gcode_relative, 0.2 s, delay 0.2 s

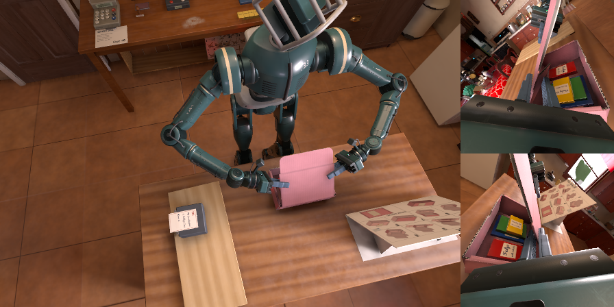R 472 -71 1014, 25 93 -26, 69 2 73, 7. L 472 110 1013, 30 -92 -26, -69 -2 -72, 21. Base. Camera 701 -328 1984, -39 7 -92, 22 98 -2

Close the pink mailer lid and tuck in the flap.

T1 G91 G1 X0.0 Y0.0 Z0.0 A0.0 B0.0 C0.0 S7.1
T2 G91 G1 X-0.4 Y24.9 Z15.2 A4.6 B3.2 C1.6 S65.6
